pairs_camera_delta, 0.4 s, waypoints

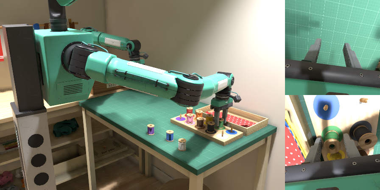R 375 129 1324, 1 95 31, -78 20 -59, 47. L -32 -90 1682, 11 97 20, -79 21 -58, 50. Base. Camera 1395, -2 -95 -31

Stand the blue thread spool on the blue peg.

R: position x=-19 y=-35 z=-17 rotation rx=-0.1 ry=+0.2 rz=-0.1 | L: position x=+0 y=+0 z=+1 rotation rx=+0.0 ry=+0.3 rz=-0.2 | base forward=-1 left=+0 turn_left=+0.0
